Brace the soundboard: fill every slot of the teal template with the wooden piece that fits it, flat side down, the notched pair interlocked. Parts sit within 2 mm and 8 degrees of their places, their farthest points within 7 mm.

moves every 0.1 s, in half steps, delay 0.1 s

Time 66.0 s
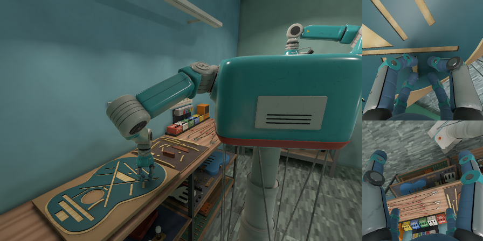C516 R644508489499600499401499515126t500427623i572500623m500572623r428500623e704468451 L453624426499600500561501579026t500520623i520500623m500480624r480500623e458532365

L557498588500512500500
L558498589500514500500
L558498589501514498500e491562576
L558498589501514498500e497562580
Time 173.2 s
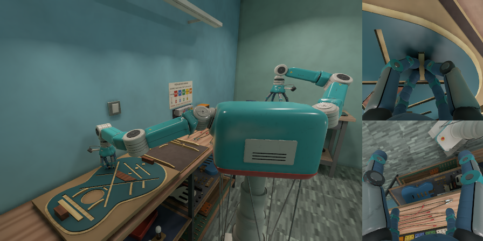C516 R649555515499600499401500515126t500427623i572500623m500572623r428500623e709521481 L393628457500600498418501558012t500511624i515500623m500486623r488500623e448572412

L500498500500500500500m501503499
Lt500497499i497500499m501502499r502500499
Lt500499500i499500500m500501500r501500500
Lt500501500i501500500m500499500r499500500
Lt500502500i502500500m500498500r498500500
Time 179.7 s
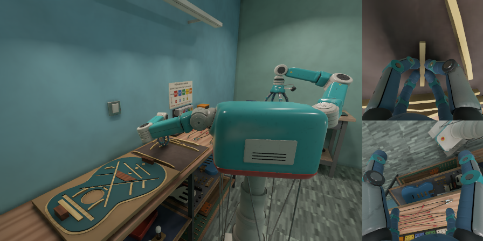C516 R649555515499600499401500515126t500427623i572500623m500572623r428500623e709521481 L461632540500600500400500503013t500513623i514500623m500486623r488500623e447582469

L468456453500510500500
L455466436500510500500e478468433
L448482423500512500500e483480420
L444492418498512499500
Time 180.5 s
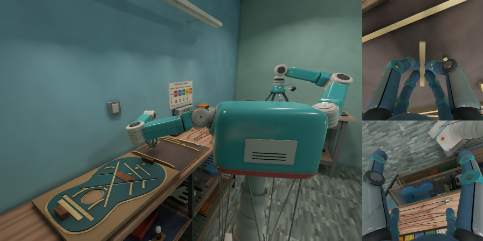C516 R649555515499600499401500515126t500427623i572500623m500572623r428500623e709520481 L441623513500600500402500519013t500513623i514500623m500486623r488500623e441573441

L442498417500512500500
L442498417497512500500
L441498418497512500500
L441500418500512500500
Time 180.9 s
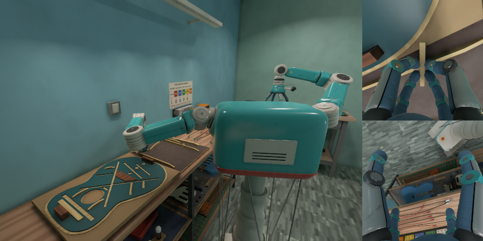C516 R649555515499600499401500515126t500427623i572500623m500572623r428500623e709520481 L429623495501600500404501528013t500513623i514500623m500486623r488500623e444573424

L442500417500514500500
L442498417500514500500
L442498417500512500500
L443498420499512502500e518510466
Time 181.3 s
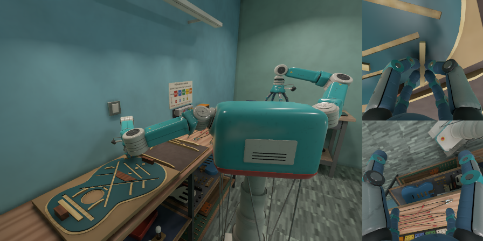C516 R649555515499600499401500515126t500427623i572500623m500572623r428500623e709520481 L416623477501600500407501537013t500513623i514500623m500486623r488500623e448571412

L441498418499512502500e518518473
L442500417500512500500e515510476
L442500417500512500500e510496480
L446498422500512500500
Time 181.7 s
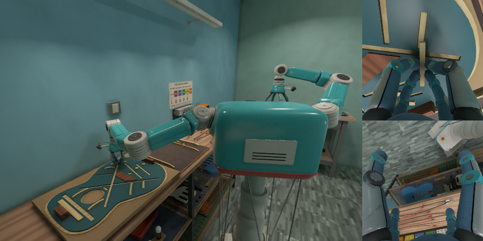C516 R649555515499600499401500515126t500427623i572500623m500572623r428500623e709520481 L403624459501600500411501545013t500513623i514500623m500486623r488500623e451573405

L452498434499512502500e502496494
L462498447499512502500e502510501
L477498468500510500500e500510503
L489498484e500508503
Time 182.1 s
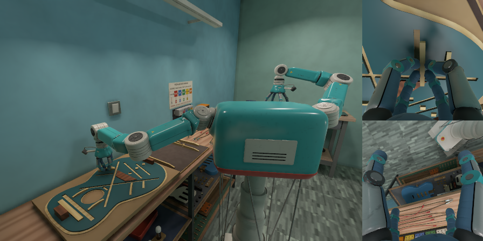C516 R649555515499600499401499515126t500427623i572500623m500572623r428500623e709520481 L393624444501600500415501553013t500513623i514500623m500486623r488500623e452573404

L496496495e499502502
L500498497497500500500
hold
L500498500500500500500
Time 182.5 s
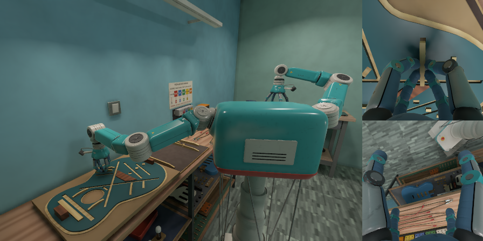C516 R649555515499600499401500515126t500427623i572500623m500572623r428500623e709521481 L391624442501600499416501555013t500513623i514500623m500486623r488500623e452573404

hold
hold
L500506500499500494500
L499512502500500490500
L499512502
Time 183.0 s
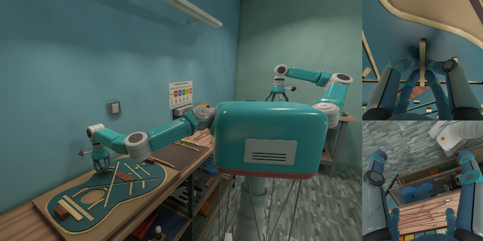C516 R649555515499600499401499515126t500427623i572500623m500572623r428500623e709521481 L391625442503600499416504555013t500513623i514500623m500486623r488500623e452574405

L500510500500500497500
L501508498
L500504500
L498502499
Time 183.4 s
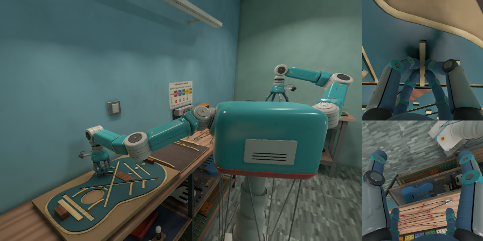C516 R649555515499600499401499515126t500427623i572500623m500572623r428500623e709521481 L391627442506600499417506555013t500513623i514500623m500486623r488500623e451574407

hold
L498498499
L497498500
L497500500499500504500
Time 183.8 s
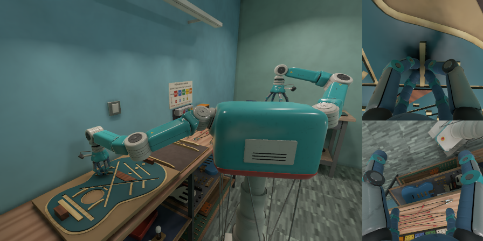C516 R649555515499600499401499515126t500427623i572500623m500572623r428500623e709521481 L391627442506600499417505555013t500513623i514500623m500486623r488500623e451574407

L500500500498500509500
L503500500500500507500
L503502500501500506500
hold
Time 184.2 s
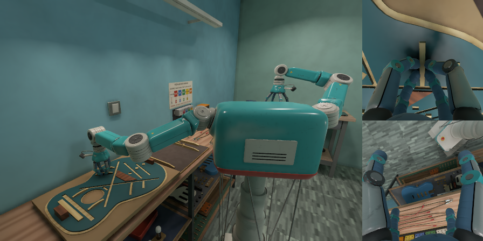C516 R649555515499600499401500515126t500427623i572500623m500572623r428500623e709521481 L391628443501600498416502555013t500513623i514500623m500486623r487500624e452575405

hold
hold
L500496500t500499500i498500500m500502499r502500499
Lt500501500i499500500m500501500r501500500
Lt500502500i501500500m500498500r498500500
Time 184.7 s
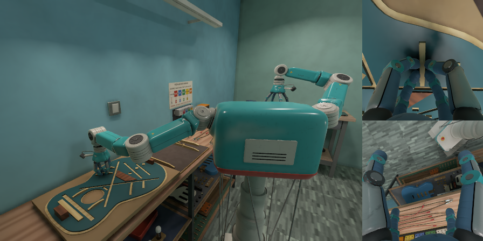C516 R649555515499600499401500515126t500427623i572500623m500572623r428500623e709521481 L391628443500600498416501555013t500513623i514500623m500486623r487500624e452575405

L501496498t500503500i503500500m500497500r497500500
L501490498t500504500i504500500m500496500r496500500
L500482500t500505500i505500500m500495500r493500500
L502468504500498500500r495500500
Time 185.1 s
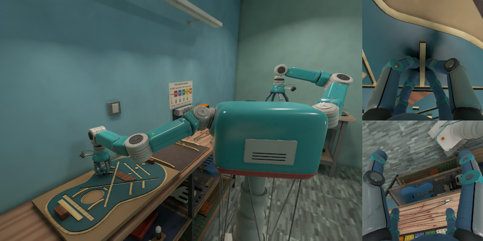C516 R649555515499600499401500515126t500427623i572500623m500572623r428500623e709521481 L391627442500600498416501555019t500516623i516500623m500484623r485500624e452575404

L504458511500496500500
L512462531500490500500m500499500
L520474553500484500500
L529488572500480500500e488510526
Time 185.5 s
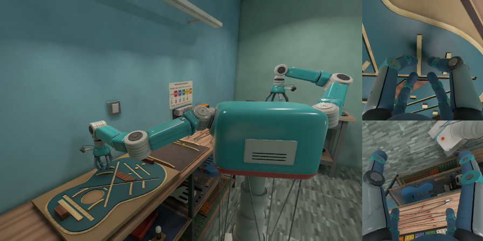C516 R649555515499600499401499515126t500427623i572500623m500572623r428500623e709521481 L393620446500600499414501552026t500520623i519500623m500480623r480500624e451572405

L535496586500480500500e486516535
L538498593500480500500e485520544
L539498594501480498500e484518548
L538498596501480498500
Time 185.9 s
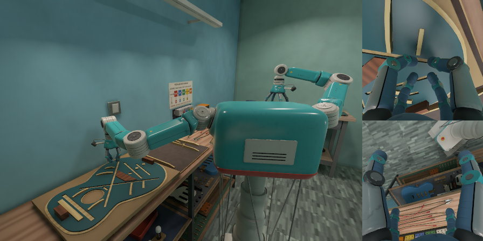C516 R649555515499600499401499515126t500427623i572500623m500572623r428500623e709520481 L400619464500600498408501538026t500520623i520500623m500480623r480500624e448574412

L536498595500480500500
L538498596502480501500e479486554
L539498594502480501500e481482556
L540498593500480500500e484490561
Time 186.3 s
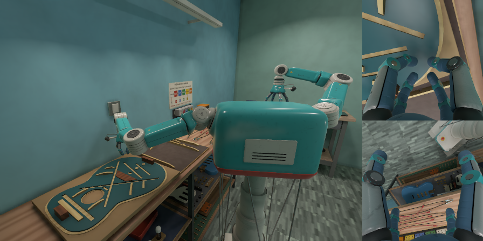C516 R649555515499600499401500515126t500427623i572500623m500572623r428500623e709520481 L408619485500600499403501524026t500520623i520500623m500480623r480500624e444575424

L538498593501478498500
L538496596501478498500
L538496596502480501500
L538500593502480501500
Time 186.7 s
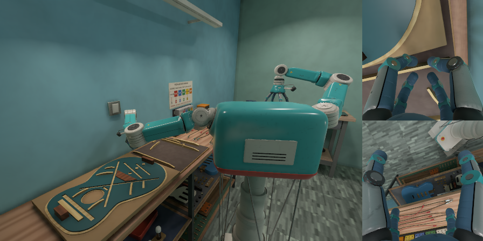C516 R649555515499600499401499515126t500427623i572500623m500572623r428500623e709521481 L417619506501600499400501508026t500520623i520500623m500480623r480500624e441573439

L539504594503480500500e504506585
L539508594501480498500e511512586
L538510593500480500500e517516588
L538510596502480501500
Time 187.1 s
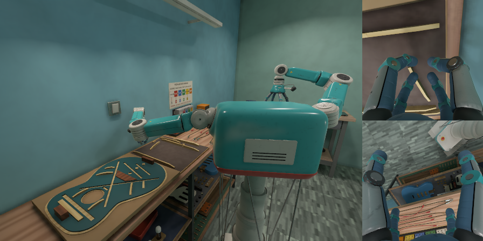C516 R649555515499600499401499515126t500427623i572500623m500572623r428500623e709520481 L425620527501600499400501493026t500520623i520500623m500480623r480500624e442573457

L538512596502480501500
L539512594502480501500
L537510590503480500500
L533508580503482500500
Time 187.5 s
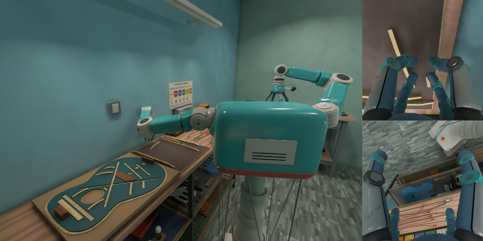C516 R649555515499600499401500515126t500427623i572500623m500572623r428500623e709520481 L433623547500600499402500478026t500520623i520500623m500480623r480500624e448577477

L526504562502482501500
L517502538502488501500
L508500516500494500500
L502498504500496500500
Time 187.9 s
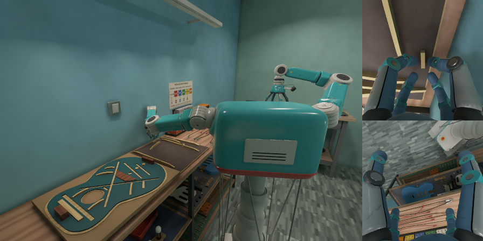C516 R649555516499600499401499515126t500427623i572500623m500572623r428500623e709520481 L439625561500600500406500466026t500520623i520500623m500480623r480500624e456578491

hold
L500498500
hold
hold
hold
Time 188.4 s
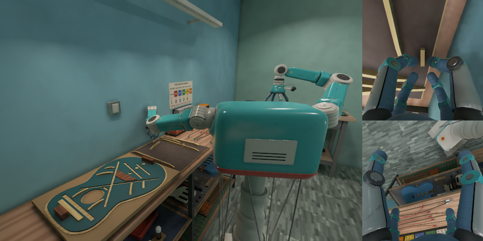C516 R649555515499600499401500515126t500427623i572500623m500572623r428500623e709520481 L439625562500600500407500464026t500520623i520500623m500480623r480500624e457578492

hold
hold
L500496497
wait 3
L500508500
L500520500
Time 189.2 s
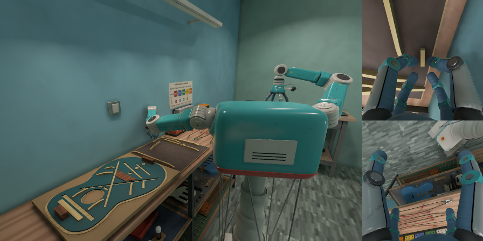C516 R649555515499600499401500515126t500427623i572500623m500572623r428500623e709520481 L439625562500600500407500464026t500520623i520500623m500480623r480500624e456578492

L500530500
L500534500t500496501i495500500m500504500r505500500
L500528500i494500500m500505500r506500500
L501516498t500495500m500505500r506500500
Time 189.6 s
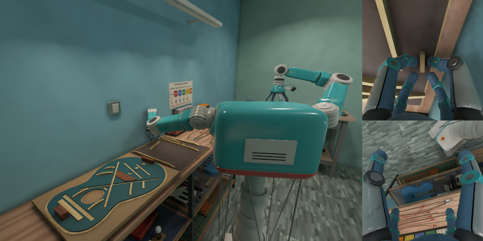C516 R649555515499600499401500515126t500427623i572500623m500572623r428500623e709520481 L439631562500600500407500464025t500519623i519500624m500481623r481500624e458580492

L501506498t500494500i494500500m500505500r507500500
Lt500494500i494500500m500505500r507500500
Lt500496500i494500500m500506500r507500500
Lt500497498i495500497m500504498r505500497
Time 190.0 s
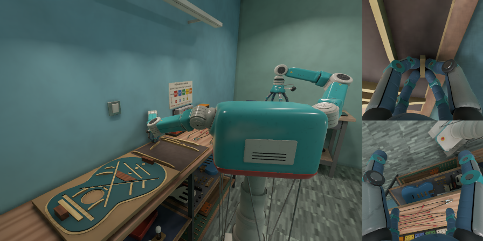C516 R649555515499600499401499515126t500427623i572500623m500572623r428500623e709520481 L439634562500600500407500464015t500513624i513500624m500486624r487500625e458581492

Lr505500496
hold
L498498499
hold
L500496500
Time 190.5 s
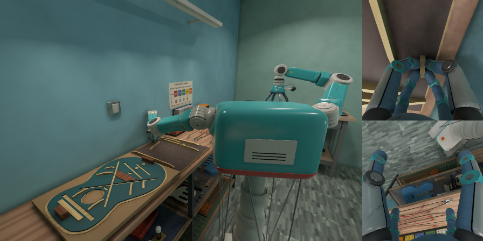C516 R649555515499600499401500515126t500427623i572500623m500572623r428500623e709520481 L439634562500600500407500464013t500513623i513500623m500486623r488500623e458581492

L500490500
L500482497
L498464493503504500500e492496491
L496454485501508498500
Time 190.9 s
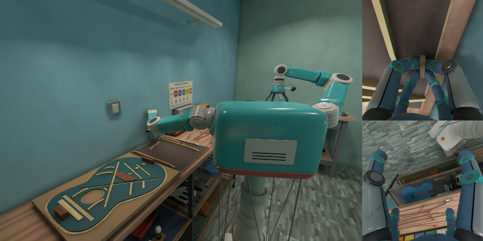C516 R649555516499600499401500515126t500427623i572500623m500572623r428500623e709520481 L439632562500600500406500465013t500513623i513500623m500486623r488500623e458581492

L494458465500518500500
L489468444500526500500
L482482421500530500500
L478492406500532500500
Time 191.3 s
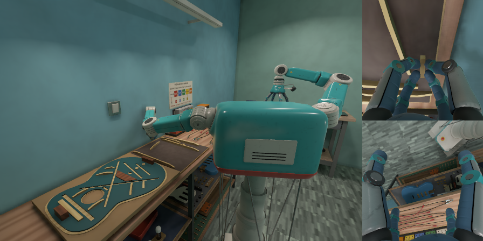C516 R649555516499600499401499515126t500427623i572500623m500572623r428500623e709520481 L437624553500600501402500479013t500513623i513500623m500486623r488500623e452579484

L477498400500532500500
L477498398500532500500e468486399
L477498398498532499500
L475500396498532499500
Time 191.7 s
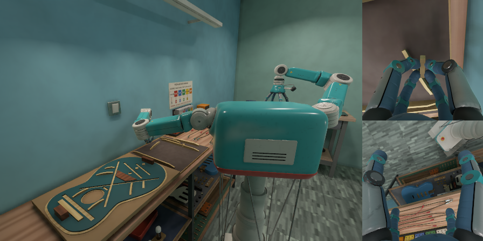C516 R649555515499600499401500515126t500427623i572500623m500572623r428500623e709520481 L432624532500600501400500503013t500513623i513500623m500486623r488500623e443575462

L475500396500532500500
L475500396499530502500
L475500396497530500500e506502405
L477500398498532499500e513508410
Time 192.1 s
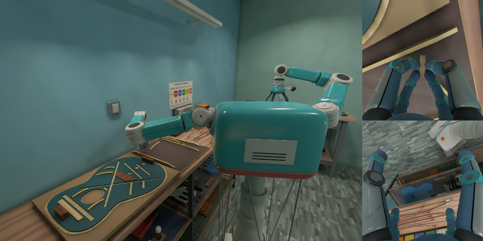C516 R649555515499600499401500515126t500427623i572500623m500572623r428500623e709520481 L427624510499600501404499527013t500513623i513500623m500486623r488500623e441572441

L476500395498532499500
L475498396499532502500
L477498398499532502500
L477498398500532500500
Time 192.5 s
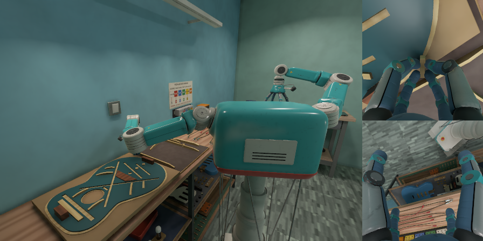C516 R649555515499600499401500515126t500427623i572500623m500572623r428500623e709520481 L422624487499600501413499549013t500513623i513500623m500486623r488500623e445573421

L476498399500532500500e535510426
L476500399500532500500r504500498e540520433
L477500398498532499500e540516440
L477498398498532499500e542516444
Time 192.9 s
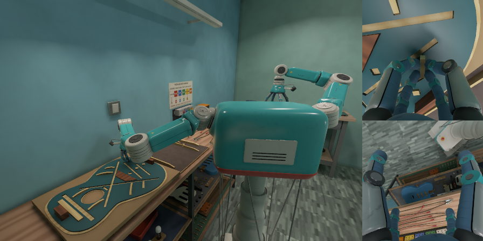C516 R649555515499600499401500515126t500427623i572500623m500572623r428500623e709521481 L417624465500600501427499568013t500513623i513500623m500486623r487500623e452575404

L477498398499532502500e544516448
L476500399499532502500e544518455
L477500400500532500500e540510460
L477500398500534500500e536506465
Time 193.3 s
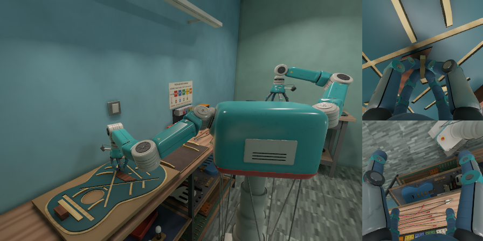C516 R649555515499600499401499515126t500427623i572500623m500572623r428500623e709520481 L412624443500600501445499584013t500513623i513500623m500486623r487500623e462578393

L476498399500534500500e533504470
L479498404500532500500e526500475
L482498417499532502500e520504483
L485498434499530502500e514508491
